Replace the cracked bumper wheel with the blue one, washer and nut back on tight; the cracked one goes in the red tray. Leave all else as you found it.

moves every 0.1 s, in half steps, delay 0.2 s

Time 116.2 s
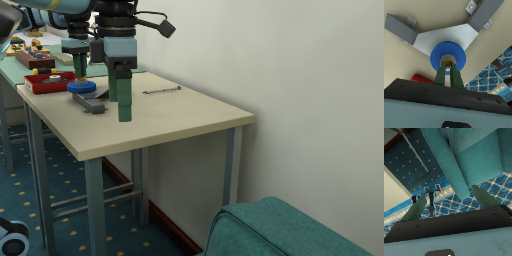C520 R471553413500600500533500406110e421496355 L409573574499600500444500417013e350529622

hold
L500496500
L503476501
L514458507500494500509
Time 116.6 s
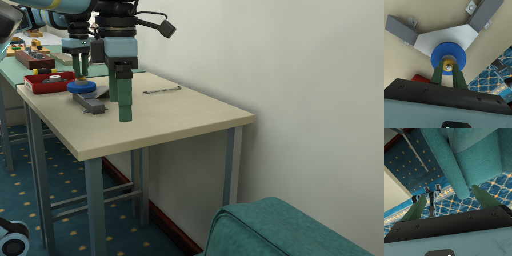C520 R472553413500600500533500406110e421496355 L409573574500600500443500418023e349529622

L546466526501478502500e527482497
L577482543500464500500e544482492
L595496553502456499500
L595500555502454499500
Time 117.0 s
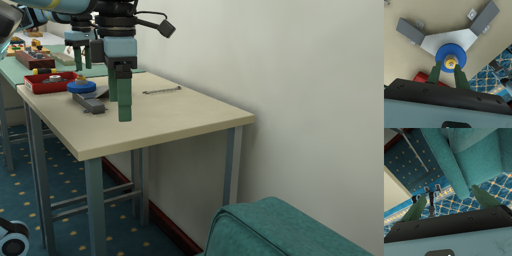C520 R471552413500600500533500406110e421496355 L413567577500600500449500414032e352526622

L598500556502452499500
L598502556500454500500
L601502557500454500500e569492477
L601502557502452499500e571488472
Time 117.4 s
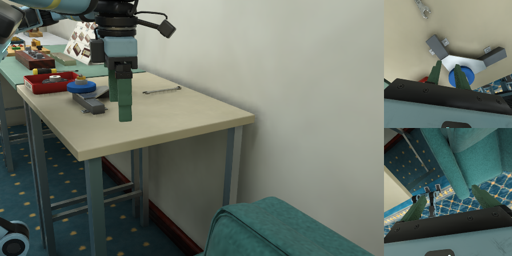C520 R472553413500600500533500406110e421496355 L434566588500600500482500402032e365525619

L598500556504452498500e573488467
L597502554502454499500
L589502551501458497500
L581504548501462497500
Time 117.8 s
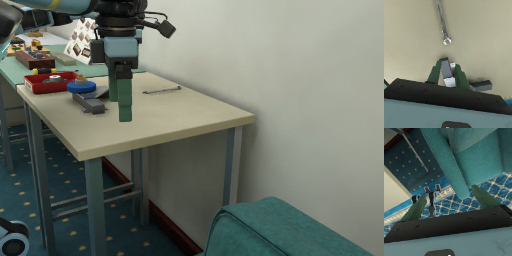C520 R472553413500600500533500406110e421496355 L455566601499600500517500401032e381523613

L573510543502466499500
L560528533502472499500
L551544528504476498500
L533560521502486499500
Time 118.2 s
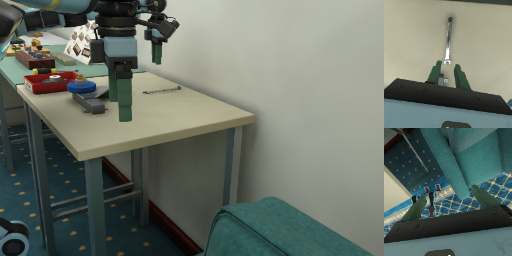C520 R471553413500600500533500406110e421496355 L473567611499600499545499410032e398523602

L517574508502494499500
L506570504
L501552502
L500528500
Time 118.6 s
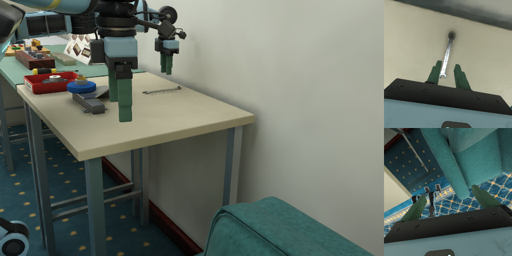C520 R472553413500600500533500406110e421496355 L480579615499600500555500416032e407529594

L500510500
hold
hold
hold
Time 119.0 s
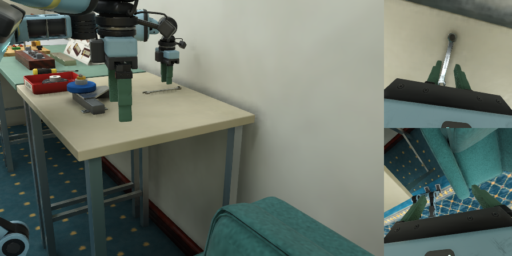C520 R472553413500600500533500406110e421496355 L481586615500600500555500416032e406532594

L496516502
L495534504500498500500
L497540503
L500534500
L501522497
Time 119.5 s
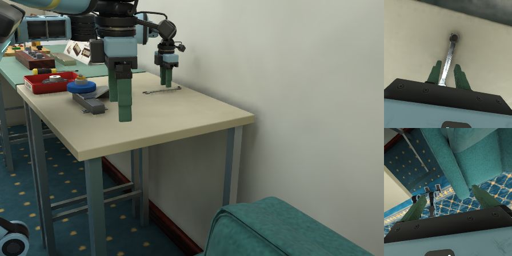C520 R471553413500600500533500406110e421496355 L480591616500600500556500417032e406534595

L499510498500500500468
L500504500
hold
hold
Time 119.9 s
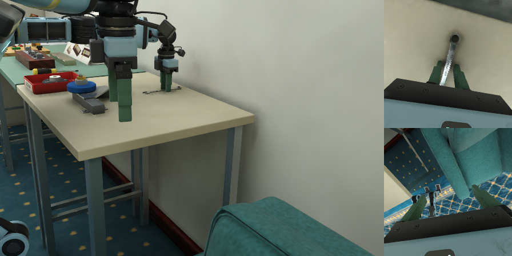C520 R471553413500600500533500406110e421496355 L480595615500600500556500417021e406536595

L497498503
L499476503
L501448502
L502420499
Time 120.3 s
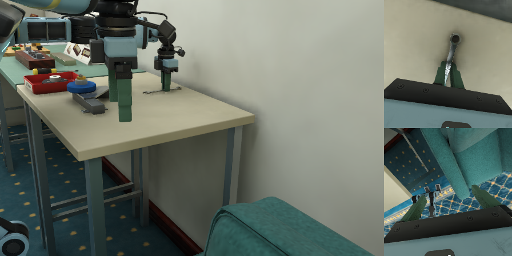C520 R472553413500600500533500406110e421496355 L480594616500600500556500417013e406536595

L497404497500498500500
L478406494500488500500
L457420490500476500500
L437450486500466500500
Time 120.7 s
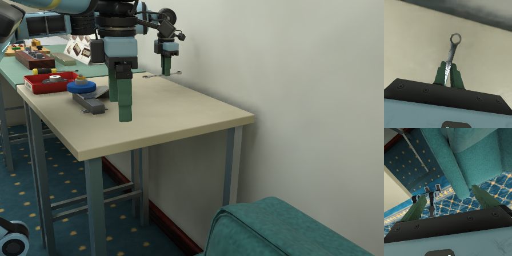C520 R472553413500600500533500406110e421496355 L479576615500600500557500418013e406529595

L425480482498460501500e420488563
L418494481498456501500e415496556
L405498476498448501500e405498554
L390502473498440501500
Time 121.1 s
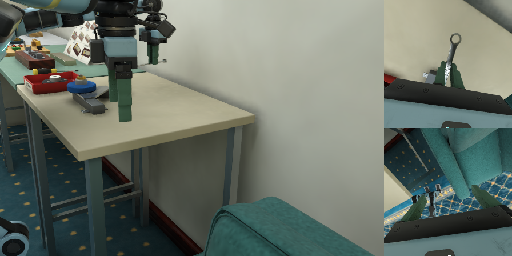C520 R472553413500600500533500406110e421496355 L465567612500600501577500436013e391523607

L383500470498436501500
L378500470498434501500
L381500471498434501500
L381500471498434501500
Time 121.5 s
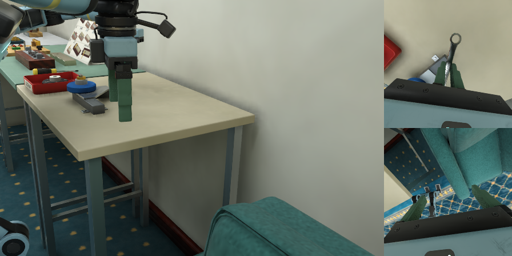C520 R471553413500600500533500406110e421496355 L442567606500600501597500476013e369524618

L378500470499434503500
L378500470499434503500
L378500470498434501500
L383502470500434500500
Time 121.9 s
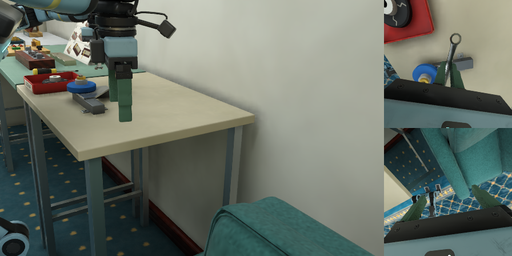C520 R472553413500600500533500406110e421496355 L415567599500600501597499525013e346527622

L399506474500444500500
L421510479499458503500
L456522488499476503500
L485530496498490501500
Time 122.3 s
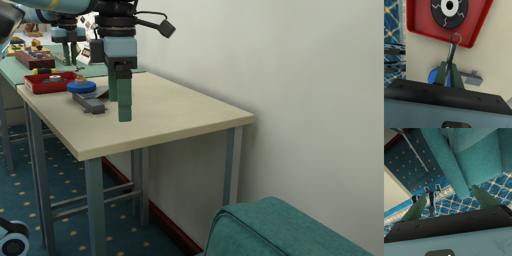C520 R471553413500600500533500406110e421496355 L392568593501600501577499564013e324532620

L497524499
hold
hold
hold
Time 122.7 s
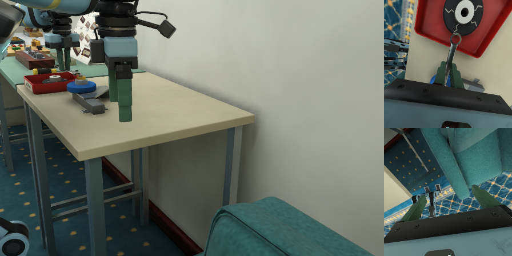C520 R472553413500600500533500406110e421496355 L388573592500600500572500569013e318534618

L505502496
L510504493
L512504493
L514500492
L514500492
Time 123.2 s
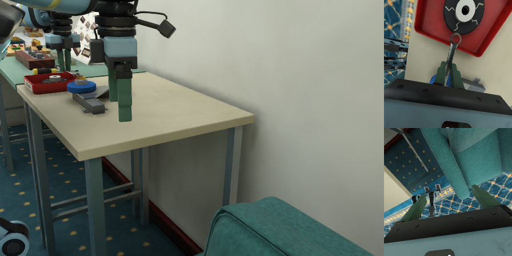C520 R471553413500600500533500406110e421496355 L389573592500600500572500569013e319534619

L512500493
L507500495
hold
L502498499
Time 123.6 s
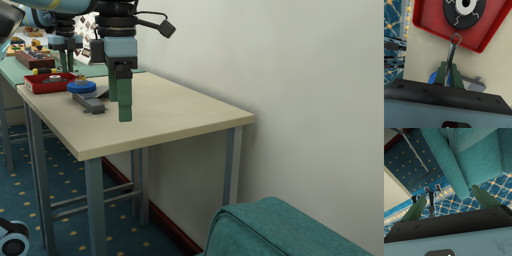C520 R472553413500600500533500406110e421496355 L392574590500600500572500569013e323533620

hold
L505500502500504500500
L519500514499528498500
L536500524499554498500
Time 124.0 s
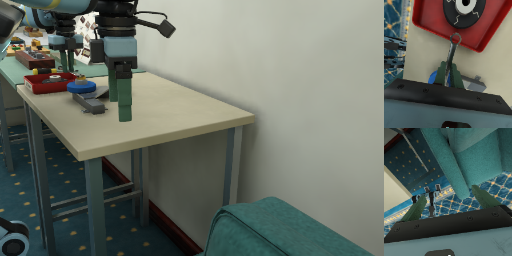C520 R471553413500600500533500406110e421496355 L392573590500600500572500569013e323533620

L548500525500566500500
Re500500500 L553500521499568498500e543486508
L556500513499568498500
L560498507501570497500
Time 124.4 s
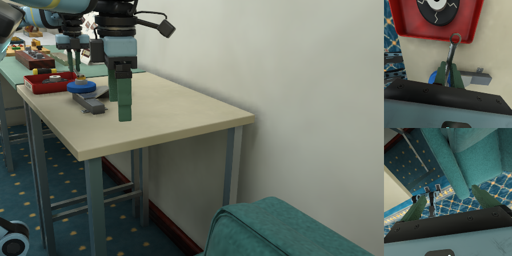C520 R471552413500600500533500406110e421496355 L398573594499600500591501541013e328532621

L560498498499568498500
L560498492499568498500
L560498483498570496500
L560500477498570496500
